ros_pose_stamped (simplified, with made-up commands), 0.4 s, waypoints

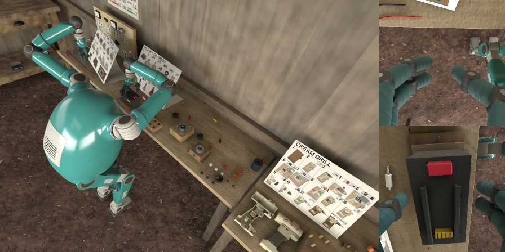R 353 105 107, -3 2 -100, -100 1 3, 82, tips 0 -50 146, 12 49 146, -12 49 147. L 257 466 237, 0 0 -100, -4 -100 0, 23, tips 0 20 146, 12 -19 147, -12 -20 147. Base. Camera -307 -892 1075, 56 40 -73, 68 -73 11
right_pose: {position: {x: 0.3525, y: 0.1052, z: 0.1073}, orientation: {x: 0.703, y: -0.711, z: -0.016, w: 0.003}}
right_gripper: {position: 0.0823}
right_thumb: {thumb_x: 0.0000, thumb_y: -0.0505, thumb_z: 0.1456}
right_index: {index_x: 0.0115, index_y: 0.0489, index_z: 0.1464}
right_middle: {middle_x: -0.0115, middle_y: 0.0489, middle_z: 0.1467}
left_pose: {position: {x: 0.2572, y: 0.4662, z: 0.2367}, orientation: {x: -1.000, y: 0.022, z: 0.001, w: 0.000}}
left_gripper: {position: 0.0229}
left_thumb: {thumb_x: 0.0000, thumb_y: 0.0205, thumb_z: 0.1456}
left_index: {index_x: 0.0115, index_y: -0.0194, index_z: 0.1465}
left_middle: {middle_x: -0.0115, middle_y: -0.0196, middle_z: 0.1466}
base: {forward: 0.0000, left: 0.0000, turn_left: 0.000}

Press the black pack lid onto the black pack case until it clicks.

right_pose: {position: {x: 0.3331, y: 0.0082, z: 0.1799}, orientation: {x: 0.703, y: -0.711, z: -0.015, w: 0.003}}
right_gripper: {position: 0.0828}
right_thumb: {thumb_x: 0.0000, thumb_y: -0.0505, thumb_z: 0.1457}
right_index: {index_x: 0.0115, index_y: 0.0493, index_z: 0.1464}
right_middle: {middle_x: -0.0115, middle_y: 0.0493, middle_z: 0.1466}
left_pose: {position: {x: 0.2572, y: 0.4662, z: 0.2367}, orientation: {x: -1.000, y: 0.022, z: 0.001, w: 0.001}}
left_gripper: {position: 0.0230}
left_thumb: {thumb_x: 0.0000, thumb_y: 0.0198, thumb_z: 0.1459}
left_index: {index_x: 0.0115, index_y: -0.0197, index_z: 0.1467}
left_middle: {middle_x: -0.0115, middle_y: -0.0201, middle_z: 0.1470}
base: {forward: 0.0000, left: -0.0002, turn_left: 0.000}
